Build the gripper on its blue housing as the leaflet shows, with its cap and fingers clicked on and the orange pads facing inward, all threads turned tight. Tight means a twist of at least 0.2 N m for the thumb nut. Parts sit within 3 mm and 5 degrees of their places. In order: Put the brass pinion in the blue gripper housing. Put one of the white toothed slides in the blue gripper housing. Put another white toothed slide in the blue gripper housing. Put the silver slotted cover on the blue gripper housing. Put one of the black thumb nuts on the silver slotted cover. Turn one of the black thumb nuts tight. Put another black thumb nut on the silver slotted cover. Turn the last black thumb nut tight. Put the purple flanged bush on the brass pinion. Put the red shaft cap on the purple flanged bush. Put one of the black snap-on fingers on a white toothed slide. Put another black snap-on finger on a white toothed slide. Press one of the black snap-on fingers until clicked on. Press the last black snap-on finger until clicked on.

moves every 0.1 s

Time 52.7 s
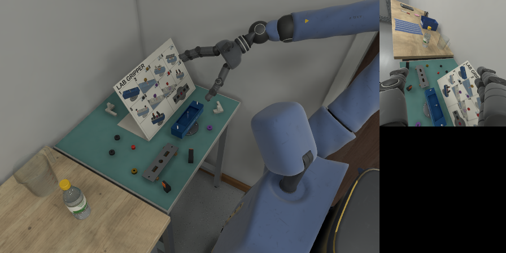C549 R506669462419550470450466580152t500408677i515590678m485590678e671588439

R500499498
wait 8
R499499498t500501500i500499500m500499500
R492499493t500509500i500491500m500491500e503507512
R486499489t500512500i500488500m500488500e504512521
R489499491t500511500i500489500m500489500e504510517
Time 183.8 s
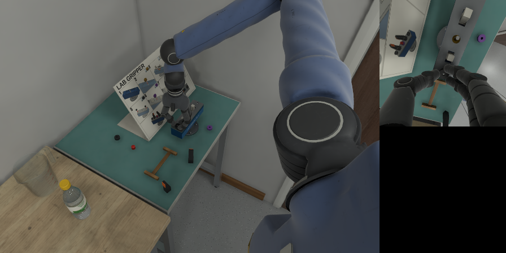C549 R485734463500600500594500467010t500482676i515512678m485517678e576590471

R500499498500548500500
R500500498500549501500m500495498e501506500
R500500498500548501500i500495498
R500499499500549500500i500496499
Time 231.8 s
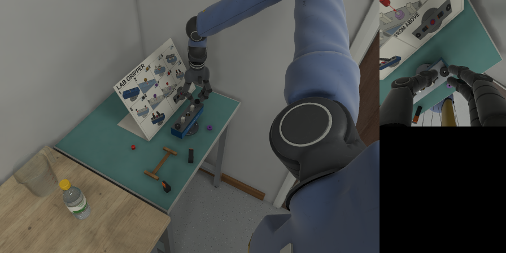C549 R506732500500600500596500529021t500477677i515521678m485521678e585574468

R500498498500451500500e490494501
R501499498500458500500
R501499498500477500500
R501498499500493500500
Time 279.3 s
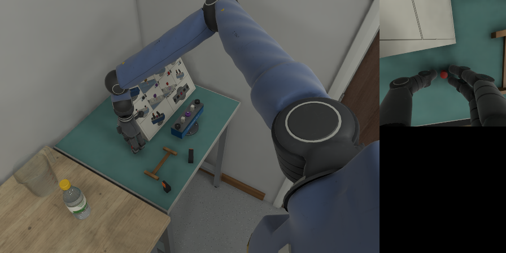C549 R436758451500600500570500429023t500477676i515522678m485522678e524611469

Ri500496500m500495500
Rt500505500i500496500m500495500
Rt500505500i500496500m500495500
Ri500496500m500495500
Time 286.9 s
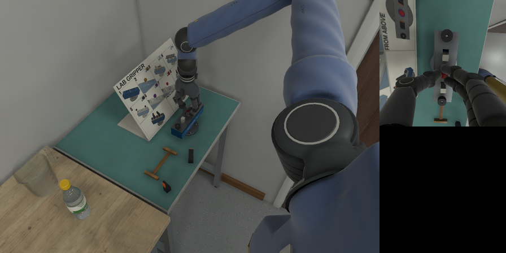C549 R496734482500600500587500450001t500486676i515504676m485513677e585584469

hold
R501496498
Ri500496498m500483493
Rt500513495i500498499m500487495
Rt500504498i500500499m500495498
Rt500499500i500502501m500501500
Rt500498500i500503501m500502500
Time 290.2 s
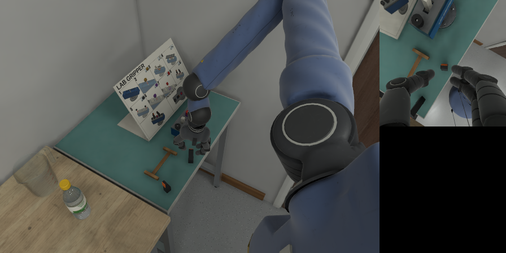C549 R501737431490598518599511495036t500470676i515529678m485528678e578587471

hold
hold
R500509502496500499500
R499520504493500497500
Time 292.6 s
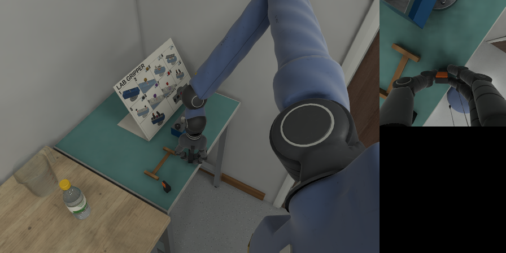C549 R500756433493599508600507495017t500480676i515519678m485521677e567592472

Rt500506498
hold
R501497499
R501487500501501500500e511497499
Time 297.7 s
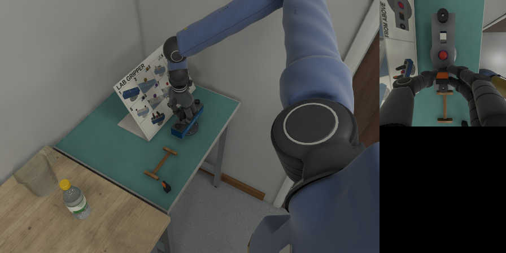C549 R491733472504600509583502444017t500481676i515519678m485521678e578587471

hold
R501499499
hold
hold
Rt500505498i500494498m500497499
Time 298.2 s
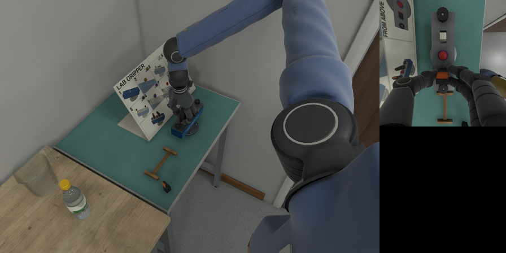C549 R491734472503600509583502444017t500481676i515519678m485521678e578587471

Rt500502500i500498500m500499500
Rt500499500i500501500m500501500
Rt500498500i500502500m500502500
Rt500497500i500503500m500504500
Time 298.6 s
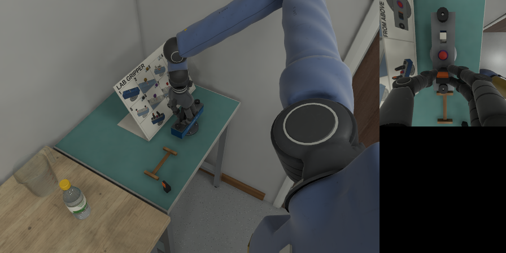C549 R491734472503600509583502444019t500479677i515520678m485522678e578587471

Rt500496500i500504500m500505500
Rt500492500i500507500m500507500
Rm500504500
hold
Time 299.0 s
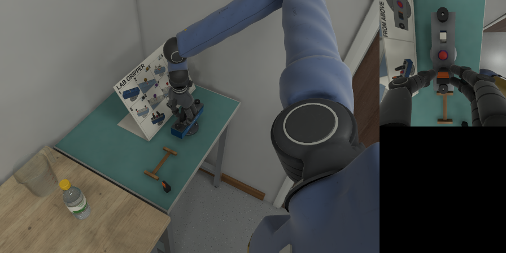C549 R491734472503600509583502444033t500472677i515527678m485528678e578587471

Rt500498500
hold
hold
R501497497
R499489490502501502500
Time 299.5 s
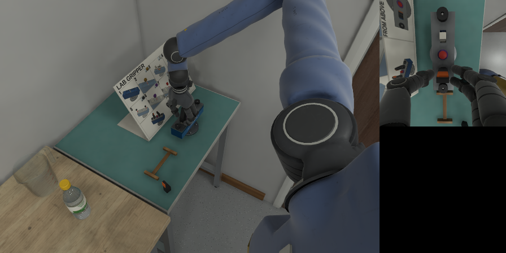C549 R491733471503599510583503444035t500470677i515528678m485528678e578587471

R497482480504501505500e513498498
R495483463509501510500e518498497
R493488447513502515500e510500498
R491493438509504512500e496503501
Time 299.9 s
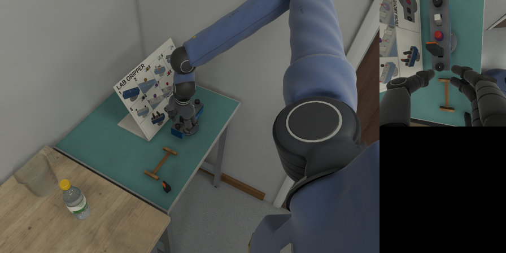C549 R488727457490597522580521443035t500470677i515528678m485528678e583586470

R488496436502504508500e481508504
R487500438498504505500e470512506
R486502437497505503500e462517506
R487504436496505502500
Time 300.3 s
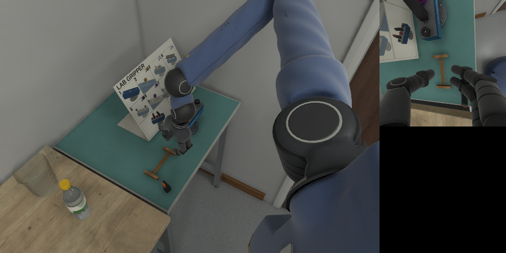C549 R482727427483596522573528437035t500470677i515528678m485528678e570591472

R488506437495504502500
R488509437494504499500
R489511441493504497500
R491513456495503497500
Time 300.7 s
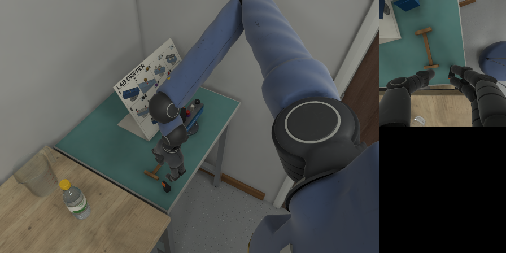C549 R477732402485598515569521431035t500470677i515528678m485528678e545602473

R495514471
R499510484
R500504492499500500500
hold
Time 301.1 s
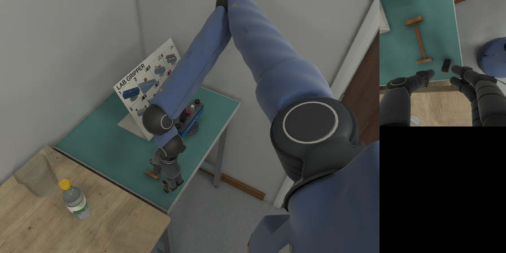C549 R476736396486598514569520430035t500470677i515528678m485528678e535607471

R501499499
hold
hold
R502509502498500496500
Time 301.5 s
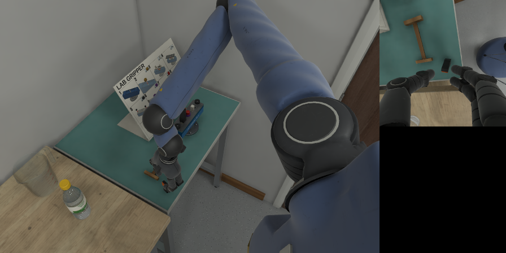C549 R476737396487598513569519430035t500470677i515528678m485528678e535607471

R504519505497501493500
R504525505497501493500
R503526503498500496500
R502525500499500498500
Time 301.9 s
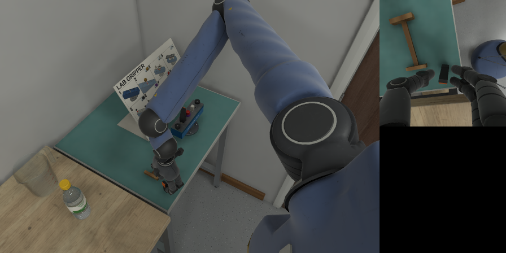C549 R477748399495599510570510429035t500470677i515528678m485528678e532610471

R502523499
R502519499
R502514499
R501507499
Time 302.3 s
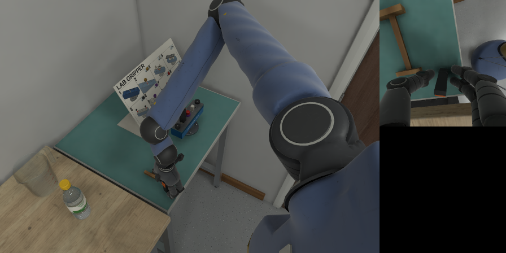C549 R477756398496599510569510429035t500470677i515528678m485528678e529613470

hold
hold
hold
Rt500505500i500495500m500492500
Rm500490500
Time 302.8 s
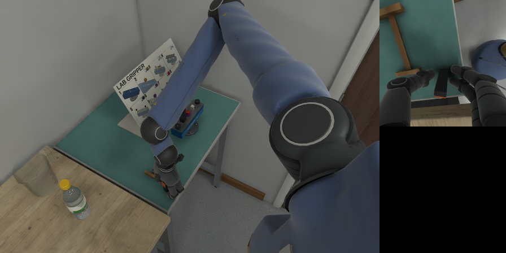C549 R477756398495599510569510429031t500472677i515526678m485525678e529613470

Rt500505500i500495500m500495500
Rt500505500i500495500m500495500
Rt500505500i500495500
Rt500501500i500499500m500499500
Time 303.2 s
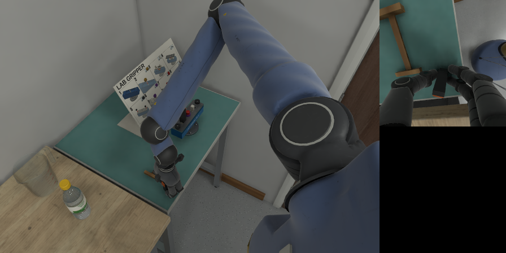C549 R477756399495599510569510429020t500478677i515521678m485520678e529613470

Rt500504499i500497499m500497499
Rt500506497i500496498m500494498
Rt500507497i500495498
Rt500507498i500495499m500493498
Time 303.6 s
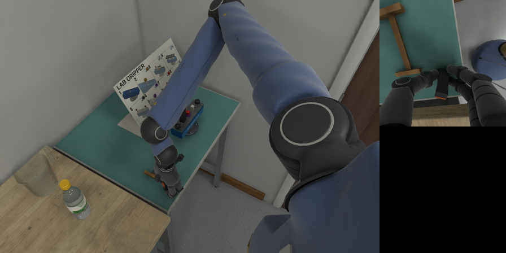C549 R477756399495599510569510429015t500480675i515518677m485519678e529613470

Rt500505499m500493498
Ri500498500m500492498
Rt500504499
R502492500t500503499i500501500m500494498
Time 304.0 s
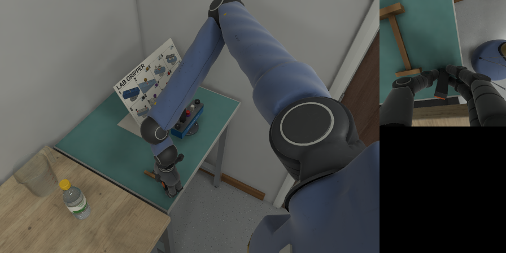C549 R477756399496599510569510429014t500481676i515516677m485518678e529613470

R504480501501500502500
R511467506503499505500t500502499m500495498
R521458512507497509500
R530455519508497509500
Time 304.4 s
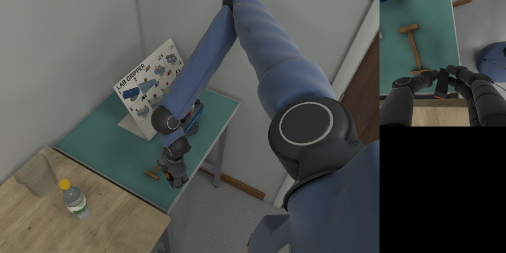C549 R481744402488598514570519431015t500480676i515517677m485518678e540606472

R534456524507497505500t500504499i500499500m500494498e566467503
R535459529505497500500t500506499m500493498e569467500
R535460534504496497500t500506498i500498499
R534463538503496496500t500506498m500492497
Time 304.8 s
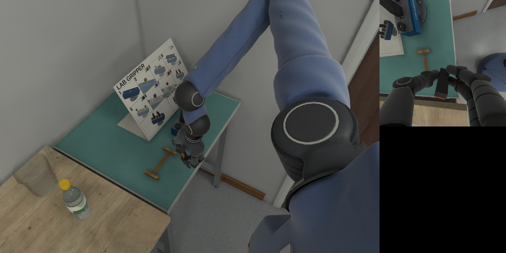C549 R495727415484597521573526436014t500481676i515517677m485519678e567592472

R530467541503496496500i500498500m500493498
R526470544503496497500t500504499i500499500e569470482
R521473547503496497500m500494498e561476481
R516476551503497497500t500503499i500501500e553481481
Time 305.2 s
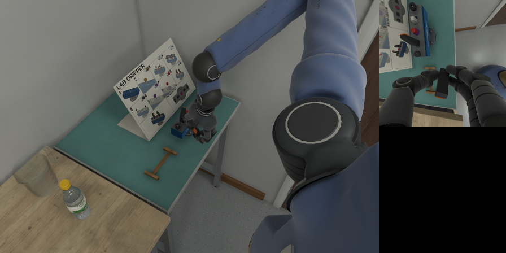C549 R506714434488596524578524442014t500481676i515516677m485519678e596579466

R510479555503497497500t500503499e542484483
R503486555503496498500t500502499m500495498e529491487
R495491557503496498500e517495493
R490500556503496499500e503502499
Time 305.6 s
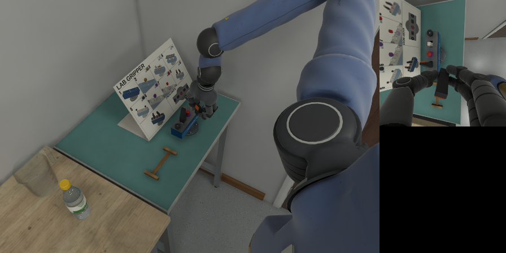C549 R508708462490596527582523448015t500480676i515517677m485519678e609574460

R485508555502496499500m500494498e494507504
R482519550496497499500t500504499m500493498e483513509
R482531543488497497500i500499500e474517513
R485536532486497497500e468517514
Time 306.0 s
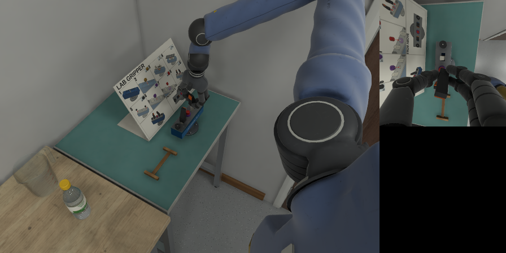C549 R501719482492598516586515450014t500480676i515516677m485518678e603578463

R492533518490498498500e473516511
R497523507495499500500i500501500m500494498
R500509500t500503499
R502499497500500500500m500495498
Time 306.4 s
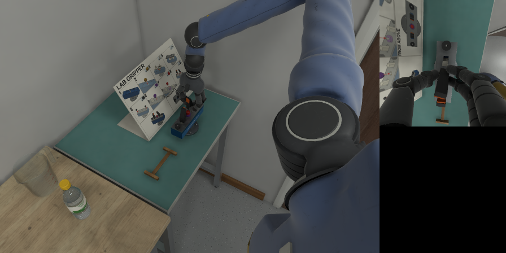C549 R499728486493599508586510451015t500480676i515517677m485518678e596582466

R502497498500500500500t500502499
hold
Rt500503499m500494498
Rt500504499m500493498
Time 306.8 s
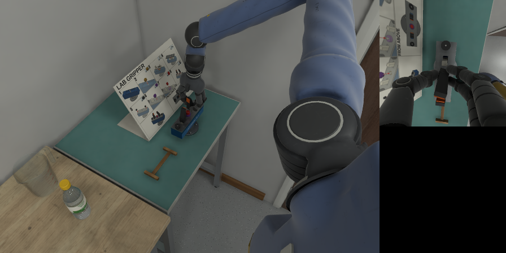C549 R499727486493599508586510451015t500480676i515517677m485518678e596582466

Rt500505498i500499500
R499498498
hold
R500499499t500504499
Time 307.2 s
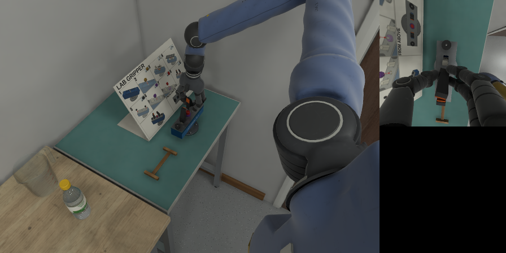C549 R499727486493599508586510451014t500481676i515517677m485518678e595582466

hold
hold
hold
Rt500503499i500501500m500494498
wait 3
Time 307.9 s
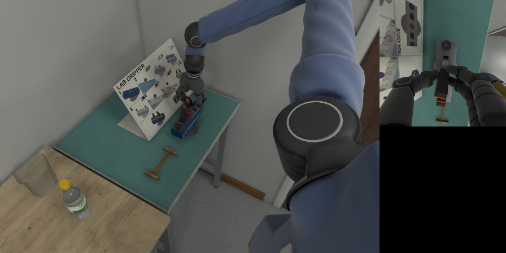C549 R499728486493599508586510451015t500480676i515517677m485518678e595582466

R504499505499491498500
R507500512498483496500
R507502513497484496500
R505503508498488497500
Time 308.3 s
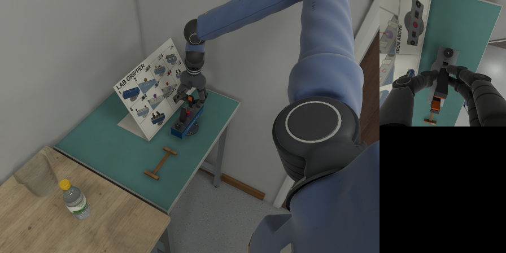C549 R501728490496600504594505466015t500480676i515517677m485518678e593581467

R503504503
R501504500500498499500
R501502499
hold
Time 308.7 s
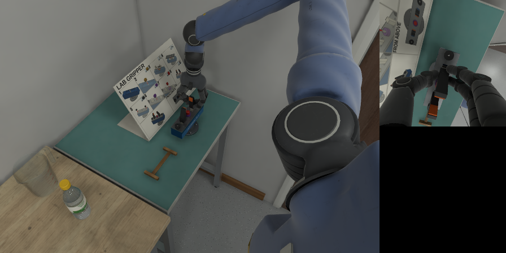C549 R502730491498600503596503472015t500480676i515517677m485518678e591581467

hold
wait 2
R500502499
R501505500
R501506501e496507502
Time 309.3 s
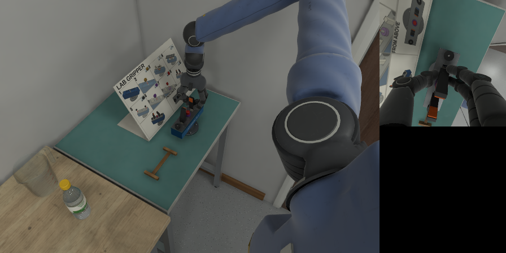C549 R502732491498600503596503472015t500480676i515517677m485518678e590581468

R501505501
R501502500
hold
hold
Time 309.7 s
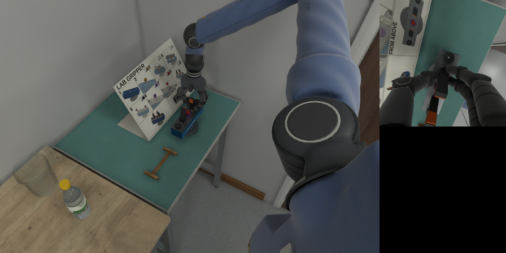C549 R502734492498600503596503472015t500480676i515517677m485518678e590583468

hold
hold
Rt500502499m500495498
Rt500501500m500498499
Rt500499500i500501500m500501500
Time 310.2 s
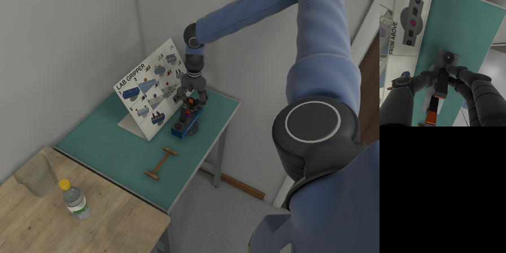C549 R502734492498600503596503472016t500480676i515517677m485519678e590583468

Rt500498500i500503500m500502500
Rt500497500i500504500m500503500
Rt500496500i500505500m500504500
Rt500488500i500513501m500513500
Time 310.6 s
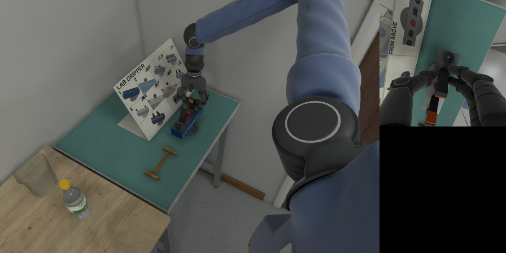C549 R502734492498600503596503472023t500476677i515522677m485522678e590583468

Rt500481500i500520501m500520500
Rt500479500i500522501m500522500
hold
hold
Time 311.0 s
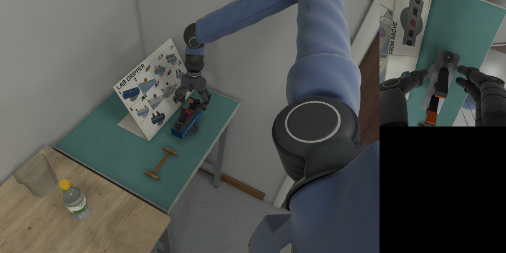C549 R502734492498600503596503472066t500455677i515543678m485544679e590583468

hold
hold
hold
R500498499500501500500
R500498499500504500500
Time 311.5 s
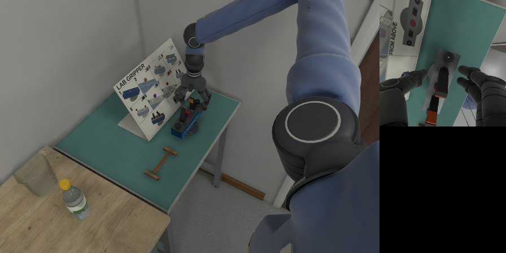C549 R502733492498600503596503471069t500453677i515545678m485546678e590583468

R500498499499508500500
R500498499498510499500
R500497499498510499500
R500497498499511499500
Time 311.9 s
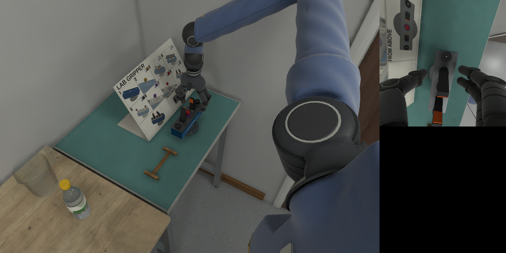C549 R502733492499600501590501457069t500453677i515545678m485546678e589583468

R501497498499510499500
R500498499499506500500
hold
hold
hold
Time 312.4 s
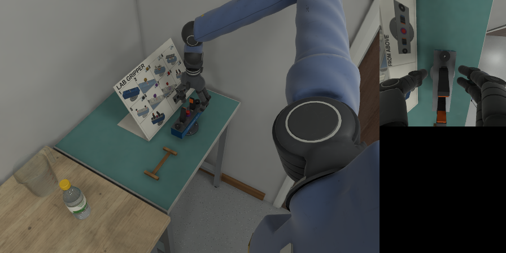C549 R502733492500600500587500450069t500453677i515545678m485546678e589584468

R500509496
R500519495e487510504
R499527495e483512505
R499527496501500500500e481511505
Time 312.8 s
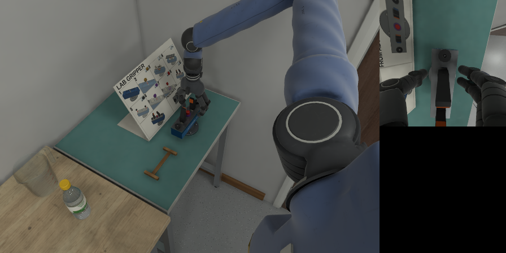C549 R502740490500600500587500450069t500453677i515545678m485546678e585586469

R500525496e480511505
R500521497
R501515499500500500500
R502510499
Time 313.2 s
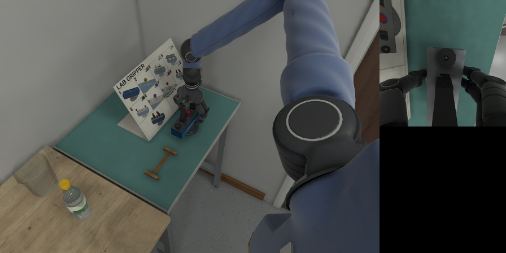C549 R501750490500600500587500450069t500453677i515545678m485546678e579589471

R502510499
R501513499
hold
hold
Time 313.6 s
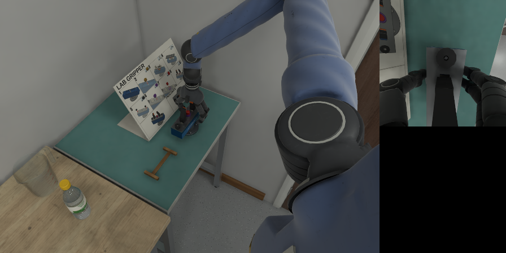C549 R501750490500600500587500450069t500453677i515545678m485546678e578589471

R502502499
R502492499
R501487499
R501484497e508498498
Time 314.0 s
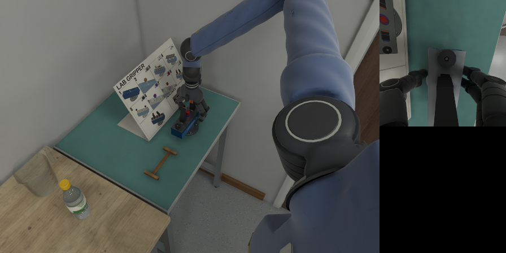C549 R501748490500600500587500450069t500453677i515545678m485546678e580588470

R499485492502500500500e504501499
R495490486503500498500
R487494475506500496500
R481500467508500495500
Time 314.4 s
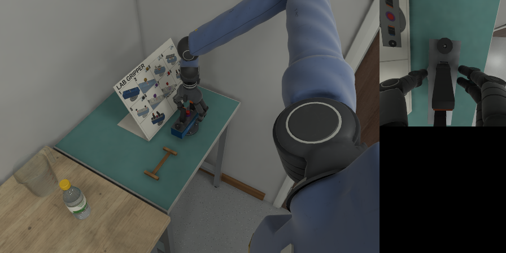C549 R500744486502600503587500450069t500453677i515545678m485546678e580588470

R483508472507500496500
R490515482505500497500
R497515492
R499511497
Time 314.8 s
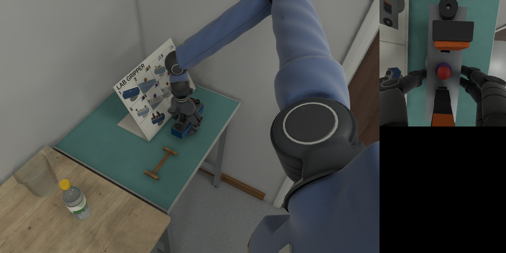C549 R494749477507599512587500450069t500453677i515545678m485546678e570592472

R502510499
R502513499
R501514500
hold
